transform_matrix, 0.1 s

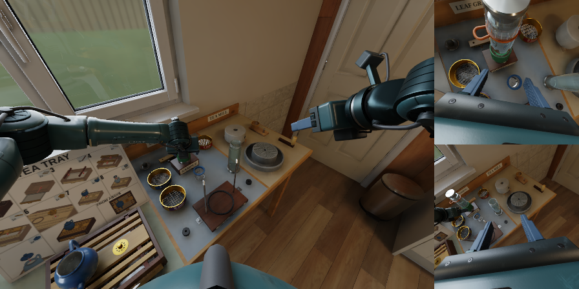R 444 -225 1207, 73 14 -67, 19 -98 0, 59. L 604 127 973, 54 7 -84, 12 -99 0, 76. Base. Head 0 39. Camera 115 0 1413, 78 0 -63, 0 -100 0
right matrix: 0.660 0.189 0.727 0.444 0.131 -0.982 0.137 -0.225 0.740 0.005 -0.673 1.207; gripper: 0.059
left matrix: 0.831 0.124 0.542 0.604 0.102 -0.992 0.070 0.127 0.547 -0.003 -0.837 0.973; gripper: 0.076
base: 0.000 0.000 0.000
head: -0.001 0.682

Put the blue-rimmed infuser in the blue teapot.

right matrix: 0.660 0.190 0.727 0.443 0.131 -0.982 0.137 -0.225 0.740 0.005 -0.672 1.207
left matrix: 0.807 0.269 0.526 0.612 0.224 -0.963 0.150 0.109 0.547 -0.003 -0.837 0.954
head: 0.000 0.682
